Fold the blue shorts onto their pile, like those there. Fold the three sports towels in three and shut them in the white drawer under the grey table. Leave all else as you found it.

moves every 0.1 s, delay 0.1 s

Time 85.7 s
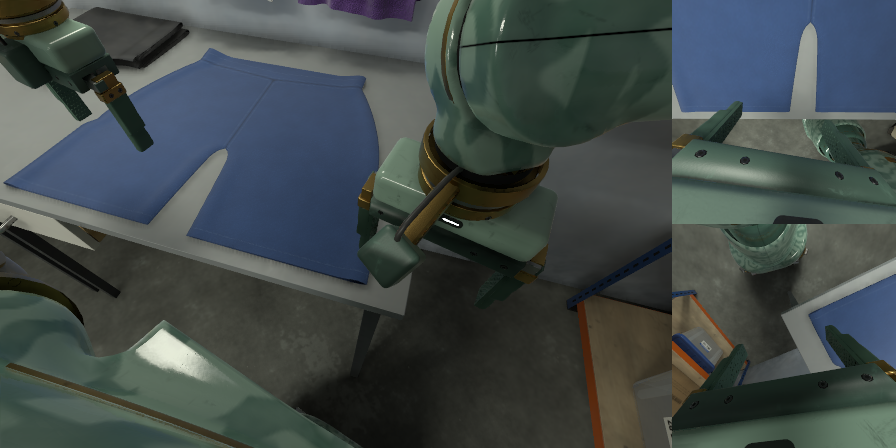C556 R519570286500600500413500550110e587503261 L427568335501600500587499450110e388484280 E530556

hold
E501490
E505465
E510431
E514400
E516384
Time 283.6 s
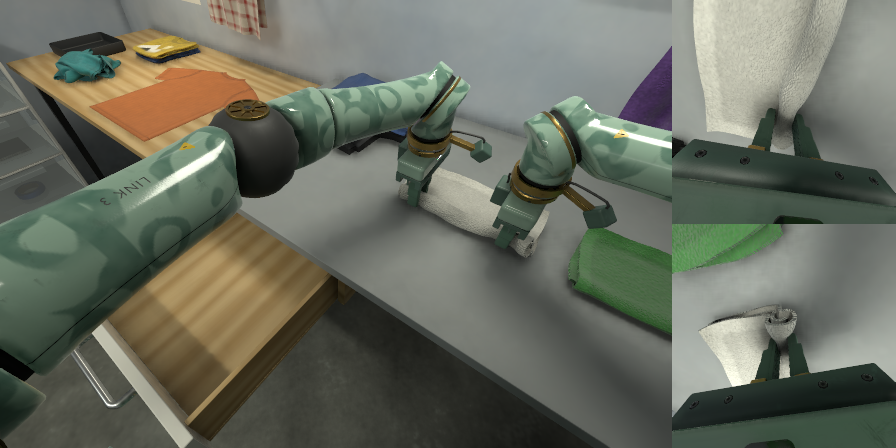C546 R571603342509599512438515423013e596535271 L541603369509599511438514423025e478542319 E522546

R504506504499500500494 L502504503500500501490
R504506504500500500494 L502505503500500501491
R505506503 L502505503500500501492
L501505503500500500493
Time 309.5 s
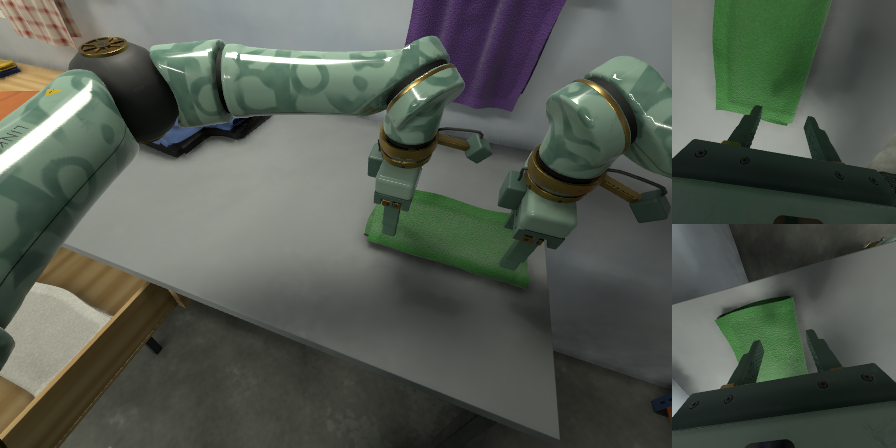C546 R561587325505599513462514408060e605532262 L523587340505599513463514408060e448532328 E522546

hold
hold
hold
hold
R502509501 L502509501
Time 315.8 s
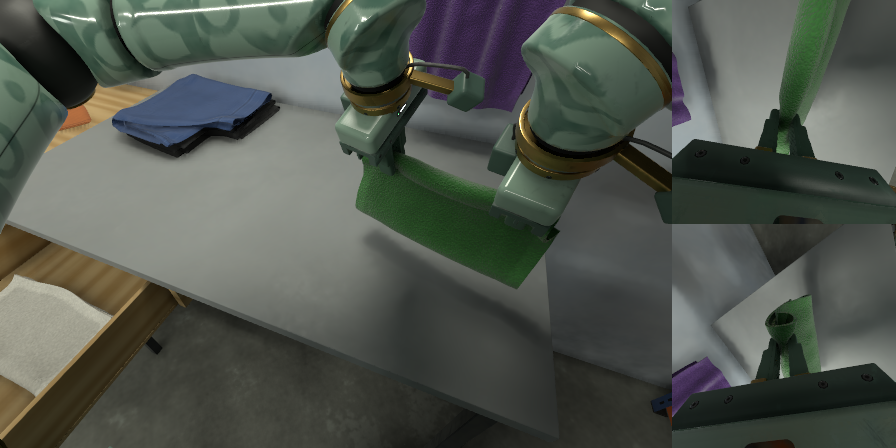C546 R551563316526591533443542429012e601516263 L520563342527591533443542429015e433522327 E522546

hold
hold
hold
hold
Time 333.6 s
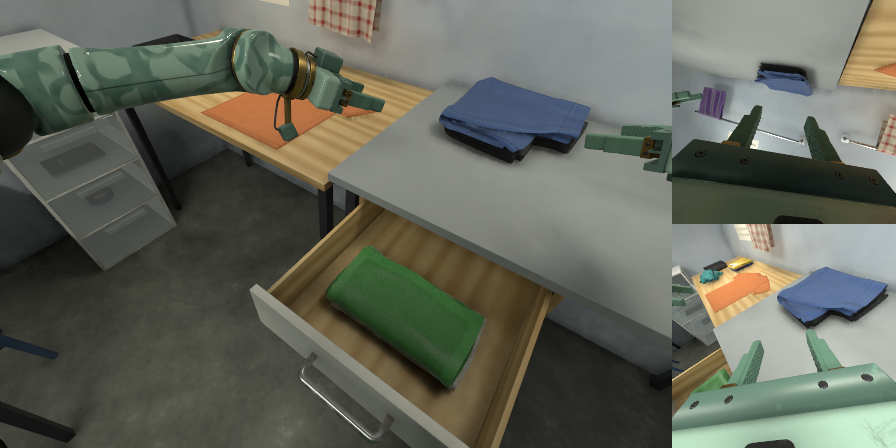C546 R597559354469541586594500534060e615506241 L516559388582541540456500590060e412534323 E522546

R498496507504502500500
R498497509505503500500e506515501
R498496510505504500500e506516501
R499496509504505500500e507519500
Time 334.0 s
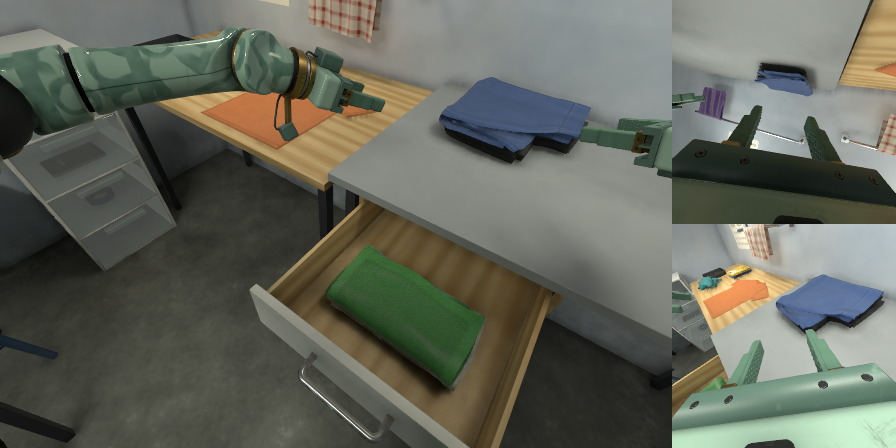C546 R596558357472536589595498531060e616510241 L516559387582541540457500590060e412533323 E522546

R501498507503505499500
R503500504501504499500e510526497 Le501500500
R504503501499503500500e510527495 Le500500499
R503503497497501500500e509526494
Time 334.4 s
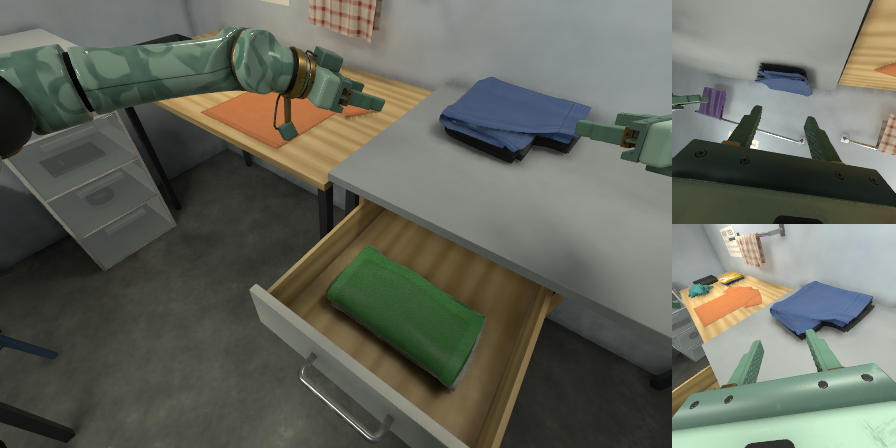C546 R596557360478534592597497524060e620518241 L516559387582541540456500590060e412533323 E522546

R502504493496499499500e508524494
R501503491496496500500e507521492
R499501489497494500500e506518493
R498499490498494500500e505516492
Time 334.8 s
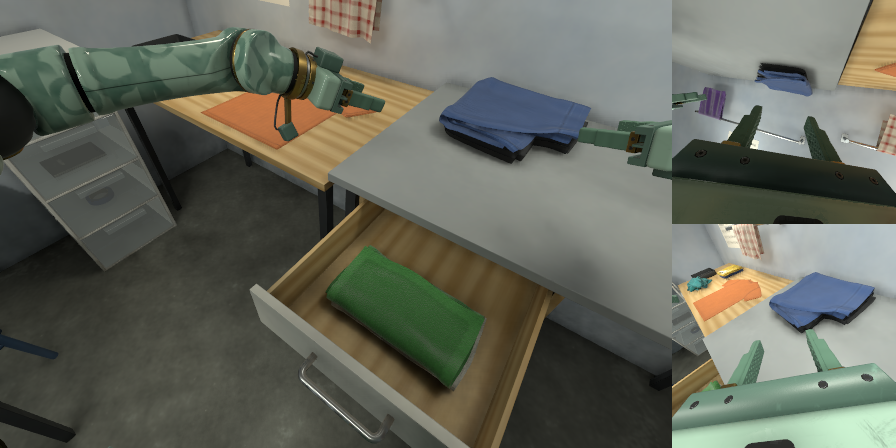C546 R598559358477539589597498525060e623529238 L516559387582541540456500590060e412533323 E522546

R498498491498495500500e504513494
R498498493499496501500
R498499496500497500500
hold
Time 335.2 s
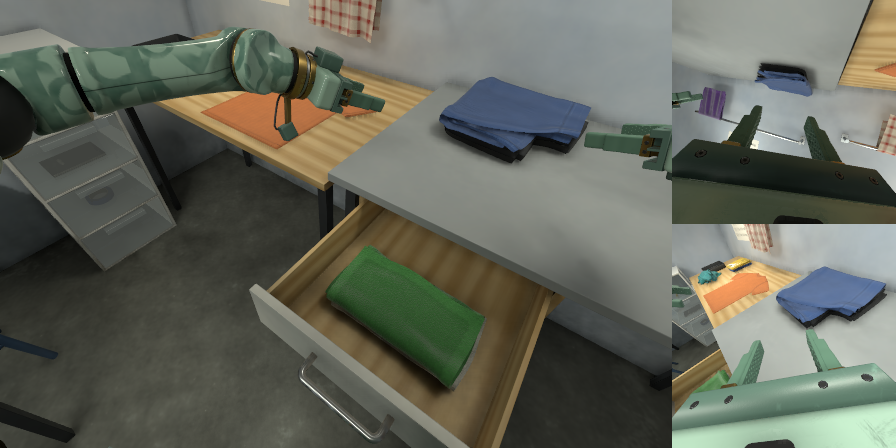C546 R597559354470541586594500533060e625534235 L516559387582541540456500590060e412533322 E522546

hold
hold
B500498499
B499492497
B498481494
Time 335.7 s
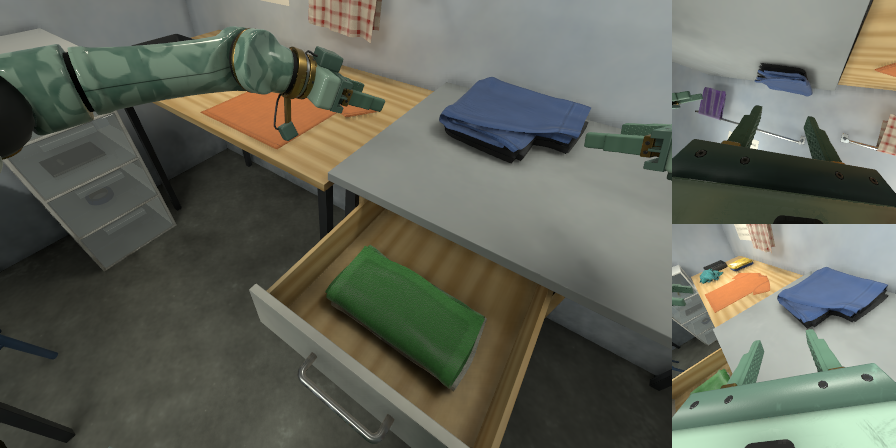C546 R597559354469541586594499534060e625534235 L516559387582541540456500590060e412533322 E522546

B496469490
B495458486
B493450483
B493444482
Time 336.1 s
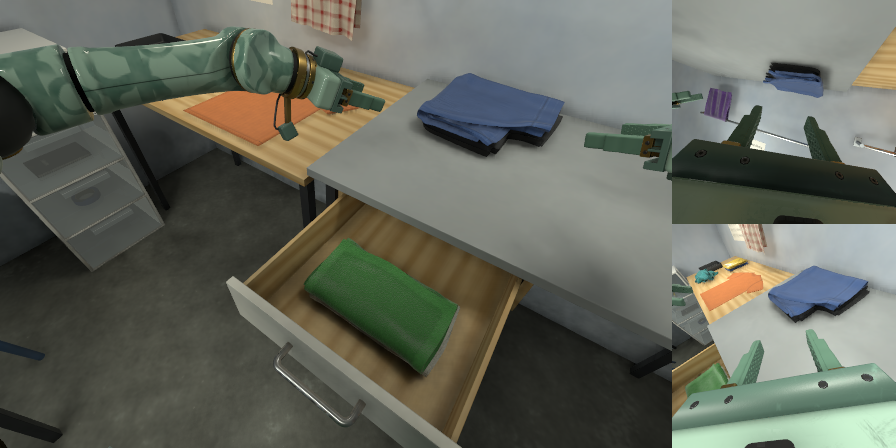C546 R597559354470541586594499534060e625534235 L516559387582540540457500590060e412533322 E522546

B492441481
B492441480
B492443480
B493445482
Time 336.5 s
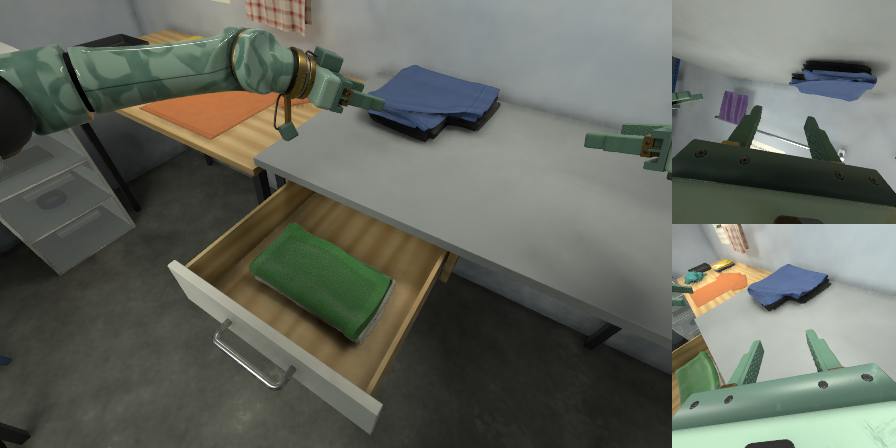C546 R597559354469541586594500534060e624534235 L516559387582541540457500590060e411533323 E522546

B494451484
B495459487
B496470490
B498481494
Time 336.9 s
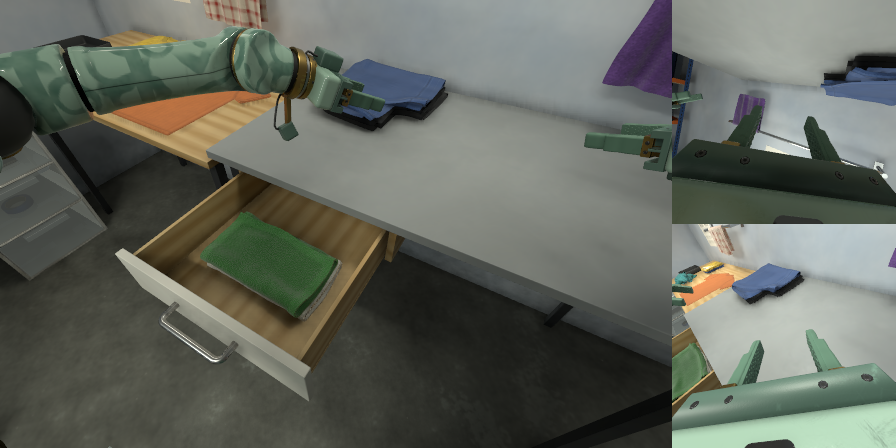C546 R597559354469541586594500534060e624534235 L516559387582541540456500590060e411533323 E522546

R498499500
B501498499
B502499499
B504498499
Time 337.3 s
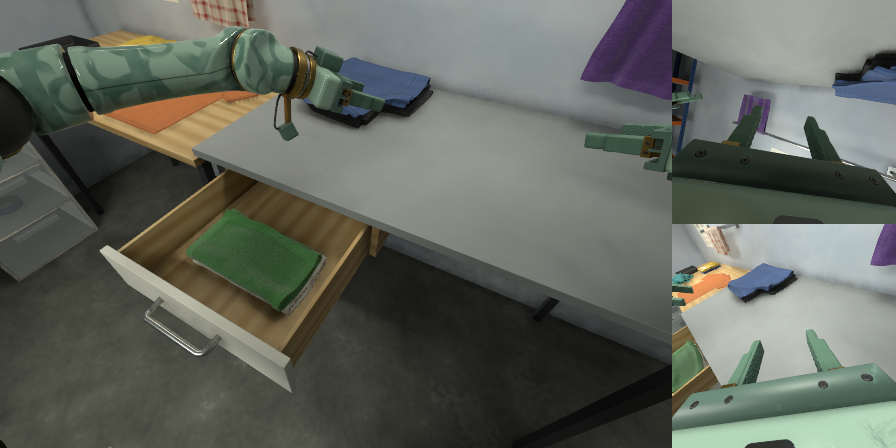C546 R597559354469541586594500534060e625534235 L516559387582541540456500590060e412533322 E522546

B505496498
B507495498
B508494498
B509494498
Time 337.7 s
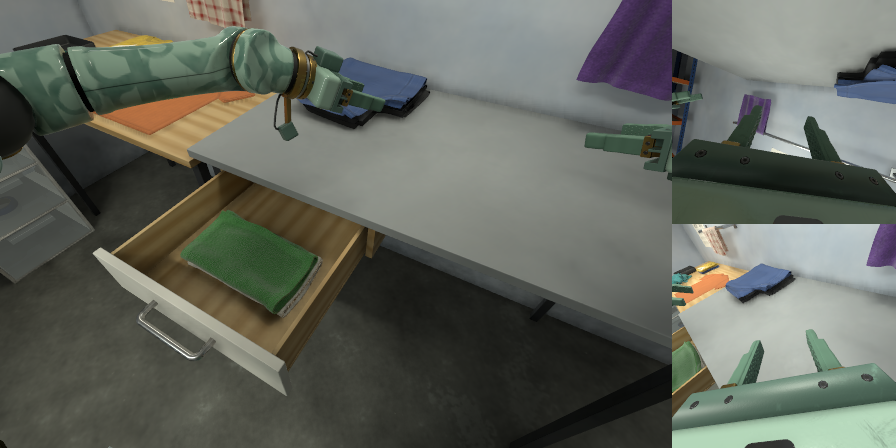C546 R597559354469541586594499534060e625534235 L516559387582541540456500590060e412533323 E522546

B510493497
B512492497
B514491497
B515490496
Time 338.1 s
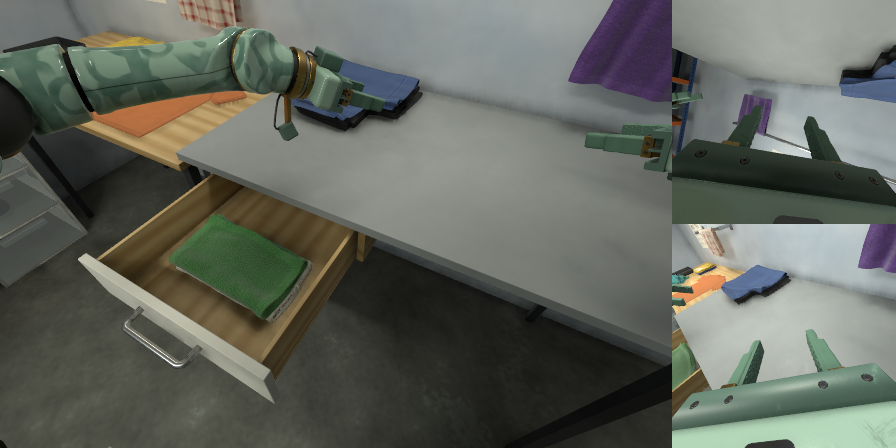C546 R597559354469541586594499534060e625534235 L516559387582540540457500590060e412533323 E522546

B516489495
B516488495
B518487496
B518487495
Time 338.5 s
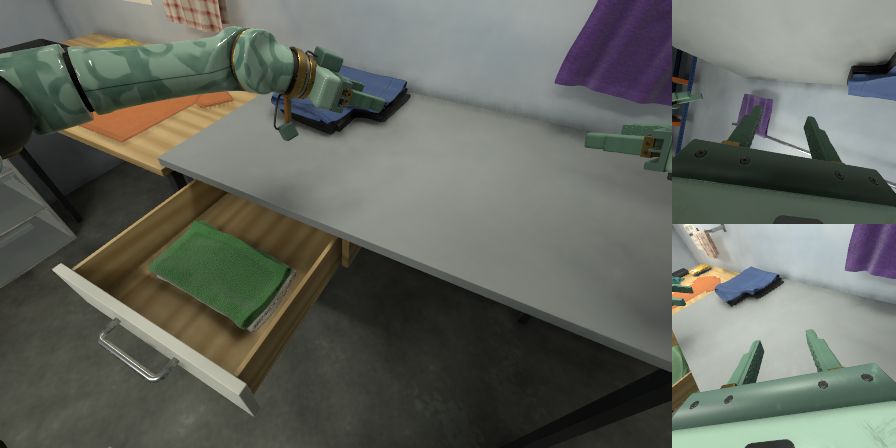C546 R597559354469541586594499534060e625534235 L516559387582541540457500590060e412533323 E522546

B520487495
B520486494
B521485495
B521485494
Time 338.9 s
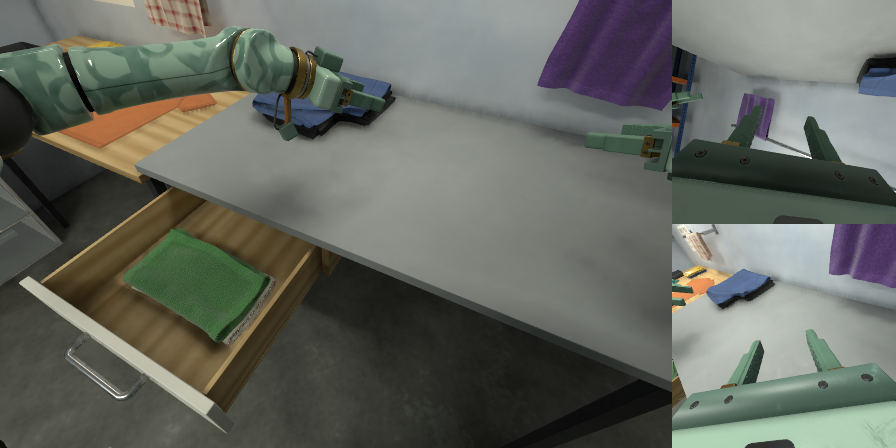C546 R597559354469541586594499534060e625534235 L516559387582540540456500590060e412533323 E522546

B522485494
B522485494
B522484494
B523484494
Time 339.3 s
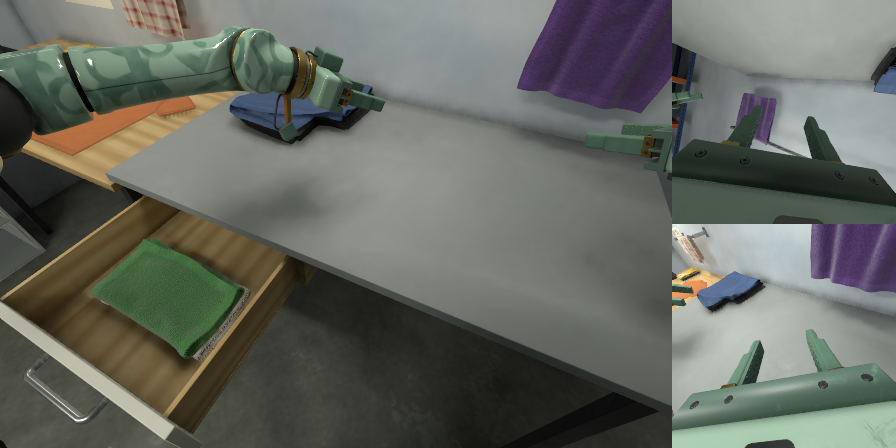C546 R597559354469541586594500534060e625534235 L516559387582541540456500590060e412533322 E522546

B523484494
B523484494
B522484494
B522485494
